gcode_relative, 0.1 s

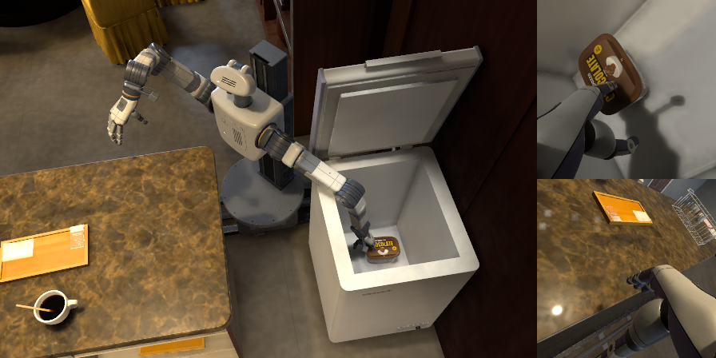R 518 -59 1031, 0 0 -100, 100 0 0, 96, tips 15 -12 123, 21 106 124, 4 106 125, -13 107 122, -28 104 102. L -50 609 134, 30 -31 -90, 71 -56 43, 89, tips 16 -33 124, 25 -136 106, 5 -138 115, -16 -137 106, -34 -117 92. Base. Camera 904 1062 2352, -36 -40 -84, -69 72 -5

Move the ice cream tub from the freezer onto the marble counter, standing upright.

T2 G91 G1 X4.0 Y-5.5 Z1.4 A-0.7 B-0.3 C0.1 S76.3
T2 M100 (thumb) -1.0 -0.2 0.0
T2 M100 (middle) 0.2 -1.1 0.0
